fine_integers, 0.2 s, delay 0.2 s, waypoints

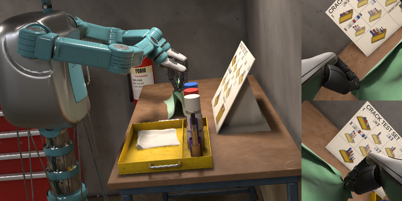R 526 80 114, 0 0 -100, 100 -2 0, 0, tips 16 38 125, 22 49 125, 4 48 124. L 528 291 115, 0 0 -100, -100 0 0, 0, tips 15 -37 125, 21 -49 125, 4 -47 124. Base. Camera 604 -1795 595, -10 96 -27, 99 7 -12
52562,7969,11444,-22359,-22025,-50,0,1555,3774,12501,2237,4850,12512,445,4809,12405,52814,29143,11470,22155,-22253,33,0,1506,-3671,12518,2064,-4902,12521,367,-4743,12379,0,0,0

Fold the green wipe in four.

58091,7941,16496,-22358,-22040,24,0,1871,6696,11218,1830,3050,11640,459,4236,12073,58401,29013,16540,22088,-22329,-37,36,1873,-6709,11163,1918,-3054,11603,522,-4145,12052,3,-16,-2
